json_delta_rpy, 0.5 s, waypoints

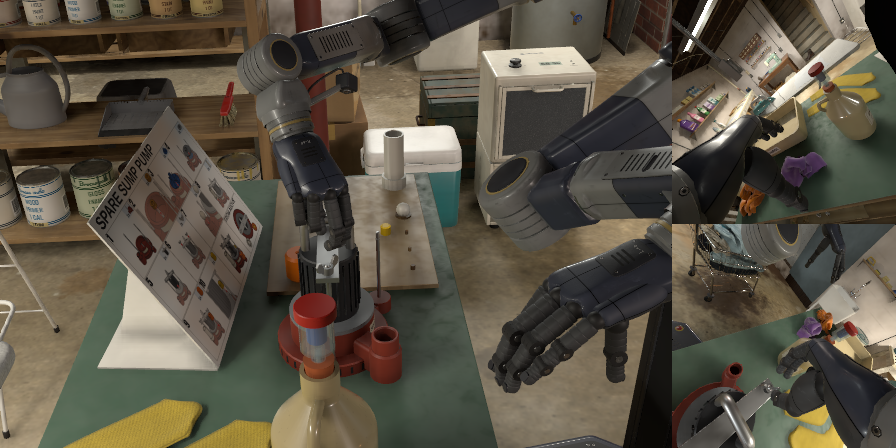R 534 37 246, 0 0 -100, -29 96 0, 25, tips 15 27 124, 23 66 125, 6 66 125, -10 41 66, -21 39 60. L 389 429 311, 26 8 -96, -96 1 -26, 96, tips 15 12 123, 21 -106 124, 4 -106 125, -13 -107 122, -28 -104 102. Base. Camera 670 916 789, -14 -85 -51, -98 19 -5

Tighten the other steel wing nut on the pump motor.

{"right": {"position": {"x": 0.1, "y": 0.5, "z": -19.7}, "rotation": {"roll": 0.1, "pitch": -0.2, "yaw": -0.2}, "grip": 0.25, "thumb": {"thumb_x": -0.1, "thumb_y": 1.9, "thumb_z": 0.0}, "index": {"index_x": 0.0, "index_y": -1.0, "index_z": 0.0}, "middle": {"middle_x": 0.0, "middle_y": -1.4, "middle_z": 0.0}, "ring": {"ring_x": -0.1, "ring_y": -0.4, "ring_z": -0.1}, "little": {"little_x": -0.1, "little_y": 0.0, "little_z": -0.1}}, "left": {"position": {"x": 0.1, "y": -0.6, "z": 0.5}, "rotation": {"roll": 0.1, "pitch": 0.0, "yaw": 0.0}}}
